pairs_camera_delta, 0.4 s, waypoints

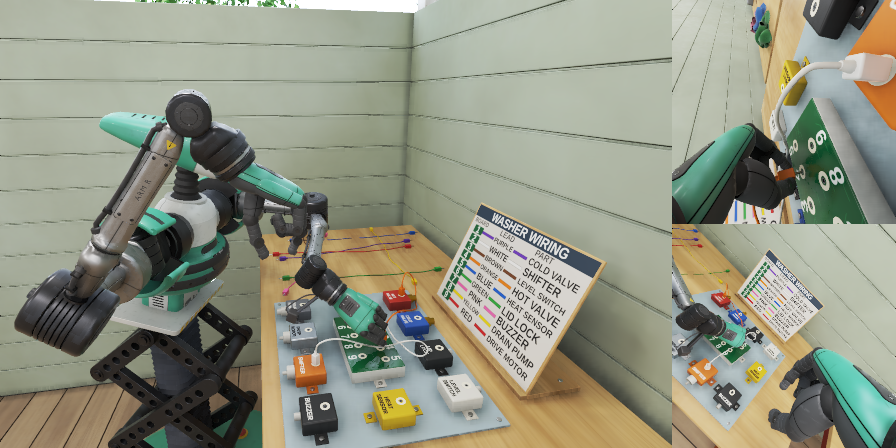R -85 36 573, -1 95 32, 92 -12 38, 16, tips 15 25 124, 15 68 126, 7 43 74, -10 40 66, -21 39 60. L 100 264 889, 62 61 50, -45 -24 86, 2, tips 14 -35 124, 16 -59 126, 7 -45 63, -10 -43 56, -22 -42 51. Base. Camera 594, 0 -95 -32

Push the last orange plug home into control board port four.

R: position x=+0 y=+0 z=+0 grip=+1 thumb thumb_x=+0 thumb_y=+0 thumb_z=+0 index index_x=+0 index_y=+0 index_z=+0 middle middle_x=+0 middle_y=+0 middle_z=+0 ring ring_x=+0 ring_y=+0 ring_z=+0 little little_x=+1 little_y=+0 little_z=+0 | L: position x=-4 y=+1 z=-1 grip=-2 thumb thumb_x=+2 thumb_y=-8 thumb_z=-2 index index_x=+2 index_y=+9 index_z=-3 middle middle_x=+0 middle_y=+0 middle_z=+0 ring ring_x=+0 ring_y=+0 ring_z=-1 little little_x=+0 little_y=+0 little_z=+0 | base forward=+0 left=+0 turn_left=+0.0
